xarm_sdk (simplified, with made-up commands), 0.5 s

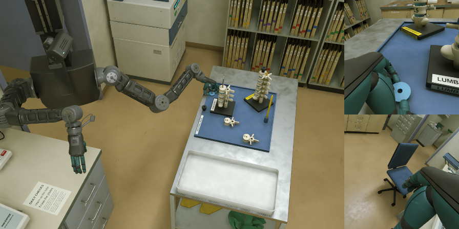R 592 72 326, 3 2 -100, 99 -12 3, 96, tips 15 -12 123, 21 106 124, 4 106 125, -13 107 122. L -11 872 5, 47 5 -88, 9 -100 0, 22, tips 17 -20 107, 17 -70 108, 6 -44 74, -10 -40 66. Base. Camera 1598 290 1604, -68 13 -72, 21 98 -2
right.set_servo_cartesian([591.6, 71.9, 326.0, 178.5, -1.6, 83.4])
right.set_gripper_position(850)
right.move_thumb(15.0, -12.0, 123.1)
right.move_index(21.1, 105.7, 124.2)
right.move_middle(4.0, 106.3, 125.3)
right.move_ring(-12.5, 106.7, 121.6)
left.set_servo_cartesian([-11.0, 871.9, 5.1, -179.7, -27.9, 4.9])
left.set_gripper_position(193)
left.move_thumb(17.0, -20.1, 106.6)
left.move_index(16.9, -70.0, 107.6)
left.move_middle(6.1, -43.7, 74.0)
left.move_ring(-10.0, -40.5, 66.0)
base.move(0.0, 0.0, 0.0)

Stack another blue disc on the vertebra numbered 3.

right.set_servo_cartesian([591.5, 71.7, 326.1, 178.5, -1.6, 83.4])
right.move_thumb(14.9, -12.0, 123.1)
left.set_servo_cartesian([-10.9, 872.1, 4.4, -179.6, -27.9, 4.9])
left.set_gripper_position(50)
left.move_thumb(17.1, -29.1, 104.3)
left.move_index(18.0, -61.5, 105.1)
left.move_middle(6.1, -43.8, 68.7)
left.move_ring(-10.0, -40.5, 60.7)
